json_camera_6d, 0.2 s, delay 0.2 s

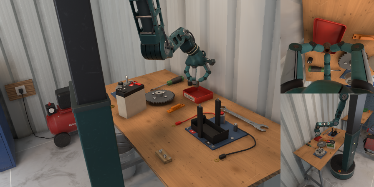R 266 -50 1252, 10 90 41, -98 16 -11, 20, tips 0 -19 135, 16 9 136, -16 9 136. Base. Camera 573, -11 -90 -41
{"arm": {"position": [0.266, -0.050, 1.252], "rotation": [0.163, 0.395, -0.904, -0.981, 0.161, -0.106], "gripper": 0.020, "thumb": [0.000, -0.019, 0.135], "index": [0.016, 0.009, 0.136], "middle": [-0.016, 0.009, 0.136]}, "base": [0.000, 0.000, 0.000]}

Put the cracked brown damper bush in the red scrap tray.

{"arm": {"position": [0.269, -0.049, 1.250], "rotation": [0.142, 0.400, -0.905, -0.984, 0.157, -0.085], "gripper": 0.006, "thumb": [0.000, -0.014, 0.132], "index": [0.005, 0.003, 0.129], "middle": [-0.006, 0.003, 0.129]}, "base": [0.000, 0.000, 0.000]}
